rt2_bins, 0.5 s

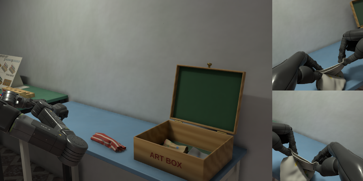R 469 -39 101, 36 43 -82, 90 7 43, 0, tips 13 40 125, 24 50 126, 2 50 126, -10 43 56, -22 42 51. L 469 55 97, 36 -43 -83, -90 7 -43, 0, tips 16 -41 126, 26 -53 126, 2 -47 124, -10 -43 56, -22 -41 51. Base. Camera -374 -1277 615, 74 62 -25, 64 -77 -1

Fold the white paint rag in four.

0 138 128 150 128 163 129 255 128 128 128 128 128 128 128 128 128 128 128 128 128 128 128 139 128 150 128 164 128 255 128 128 128 128 128 128 128 128 128 128 128 128 128 128 128 128 128 128
